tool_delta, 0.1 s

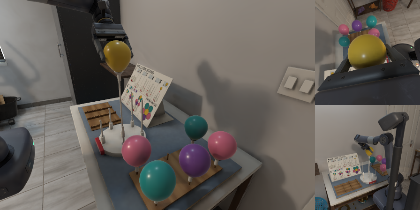R -143 91 576, 41 75 -52, -79 1 -61, 98. Base. Camera 1340, 2 45 90, 100 -5 0

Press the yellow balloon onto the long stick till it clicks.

R499500503500500500494 B500500500
